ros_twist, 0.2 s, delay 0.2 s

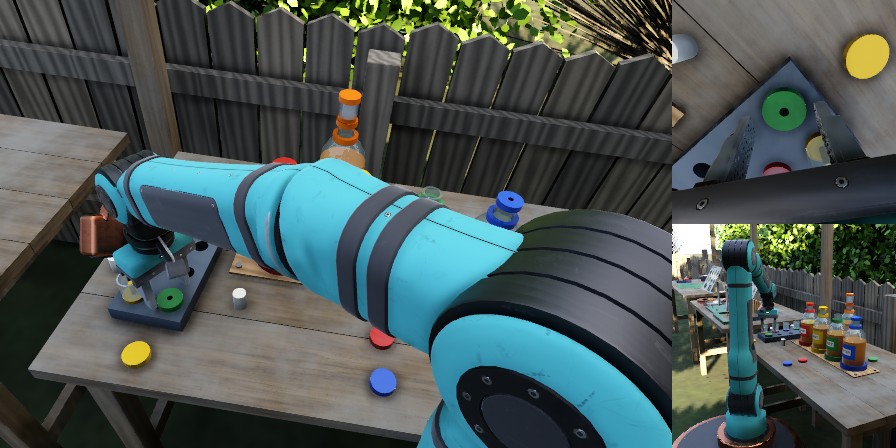R 476 314 67, 0 0 -100, -67 74 0, 56. Camera -23 169 691, 70 -19 -69, -18 -98 9

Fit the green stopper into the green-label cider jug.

twist: {linear: {x: 0.001, y: 0.000, z: -0.012}, angular: {x: 0.00, y: 0.00, z: 0.00}}
gripper: {position: 0.056}
